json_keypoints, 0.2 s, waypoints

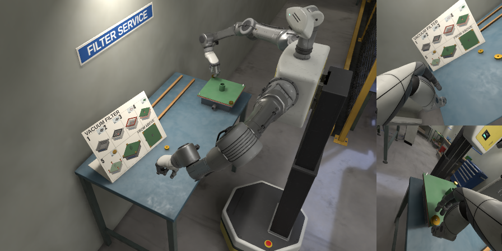R 615 -425 117, 1 1 -100, -81 58 -1, 36, tips 14 24 134, 26 77 135, 6 76 135, -11 44 71. L 422 503 174, 0 0 -100, -100 0 0, 9, tips 16 -33 134, 16 -69 135, 7 -47 80, -11 -44 71. Base. Camera -51 1210 1250, 34 -65 -68, -88 -47 0
{"right": {"points": [613.2, -425.5, 237.0, 637.6, -440.8, 117.2, 592.1, -408.2, 116.9], "thumb": [14.3, 24.3, 133.7], "index": [25.9, 76.6, 135.5], "middle": [6.5, 76.4, 135.4], "ring": [-10.6, 43.5, 71.0]}, "left": {"points": [422.5, 503.4, 293.6, 407.5, 503.1, 173.7, 436.7, 503.0, 173.6], "thumb": [15.6, -32.5, 134.0], "index": [16.4, -68.6, 135.2], "middle": [6.7, -47.3, 80.1], "ring": [-11.0, -43.5, 71.2]}, "base": [0.0, 0.0, 0.000]}

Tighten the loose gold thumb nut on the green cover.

{"right": {"points": [615.4, -421.6, 238.4, 643.2, -424.1, 118.4, 587.6, -419.7, 118.4], "thumb": [14.8, 24.2, 133.8], "index": [25.8, 75.9, 135.6], "ring": [-10.6, 43.3, 71.1]}, "left": {"points": [422.4, 503.5, 293.7, 407.4, 503.0, 173.7, 436.6, 502.9, 173.6], "thumb": [15.4, -32.5, 134.0], "index": [16.2, -69.4, 135.0], "middle": [7.0, -47.6, 80.0], "ring": [-11.0, -44.2, 70.8]}, "base": [0.1, 0.2, 0.000]}
